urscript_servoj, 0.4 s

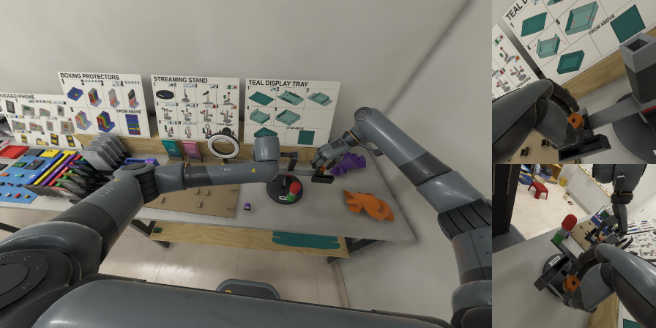R joints 44 53 -36 76 103 -88 -82, 581 -266 178, 1 1 -100, -24 97 0, 31, tips 17 23 123, 26 70 124, 6 71 125, -13 41 65. L joints 54 29 -70 100 23 -88 91, 576 -15 177, -1 -1 -100, -98 -21 1, 31, tips 17 -23 123, 26 -71 125, 6 -71 125, -13 -40 66. Torso joints 757. Head 6 50. Camera 128 8 707, 64 7 -77, 10 -99 0
servoj([0.7729, 0.9284, -0.6363, 1.3314, 1.7936, -1.5343, -1.4379]) # right
rq_move(174) # right
set_thumb([0.017, 0.023, 0.123]) # right
set_index([0.026, 0.070, 0.124]) # right
set_middle([0.006, 0.071, 0.125]) # right
set_ring([-0.013, 0.041, 0.065]) # right
servoj([0.9357, 0.5048, -1.2231, 1.7459, 0.4006, -1.5365, 1.5869]) # left
rq_move(172) # left
set_thumb([0.017, -0.023, 0.123]) # left
set_index([0.026, -0.071, 0.125]) # left
set_middle([0.006, -0.071, 0.125]) # left
set_ring([-0.013, -0.040, 0.066]) # left
set_torso([0.757])
set_head([0.1024, 0.8728])

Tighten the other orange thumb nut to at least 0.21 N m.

servoj([0.8708, 0.8471, -0.6858, 1.1866, 1.7849, -1.7054, -1.6676]) # right
rq_move(175) # right
set_index([0.025, 0.069, 0.124]) # right
set_middle([0.006, 0.070, 0.125]) # right
set_ring([-0.013, 0.041, 0.066]) # right
servoj([0.9419, 0.4000, -1.2012, 1.6568, 0.3829, -1.7131, 1.7644]) # left
set_index([0.026, -0.070, 0.125]) # left
